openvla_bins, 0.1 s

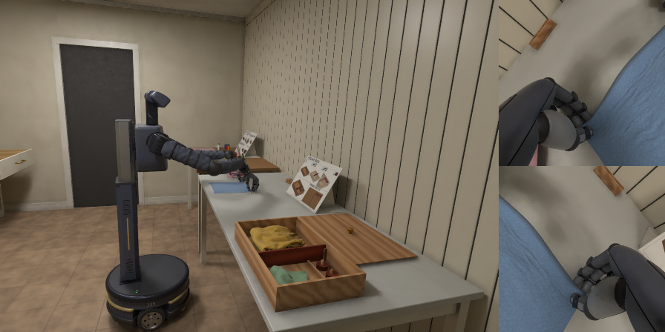R 11 164 2077, -6 98 19, 82 -5 56, 9, tips 15 34 124, 21 60 125, 4 56 125, -12 55 122, -28 58 109. L -59 113 2300, -4 98 21, -100 -4 3, 5, tips 15 -37 125, 22 -58 126, 4 -55 125, -13 -53 122, -28 -57 109. Base. Camera 605, 4 -98 -21

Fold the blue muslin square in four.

127 128 128 128 128 129 2 128 128 128 128 127 128 128 127 128 128 127 128 128 127 128 128 128 128 128 128 128 0 127 126 128 128 130 128 128 129 128 128 130 129 128 129 128 128 128 128
